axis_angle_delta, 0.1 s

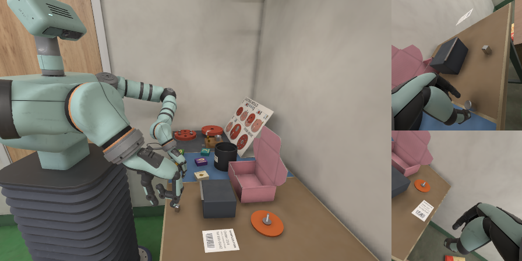R 477 -327 264, 0 0 -100, 100 1 0, 11, tips 12 23 104, 13 56 105, 5 37 62. L 418 68 48, 0 0 -100, -92 40 0, 17, tips 12 -19 105, 13 -60 106, 5 -37 62. Base. Camera 565 -588 509, -10 93 -36, 99 11 0

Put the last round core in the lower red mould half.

right gripper: 1.1; thumb: 0.0 0.0 0.0; index: 0.0 0.0 0.0; middle: 0.0 0.0 0.0
left position: 0.1 -0.2 -0.1; rotation: 0.04 0.06 1.00 1.0; gripper: 1.7; thumb: 0.0 0.0 0.0; index: 0.0 0.0 0.0; middle: 0.0 0.0 0.0
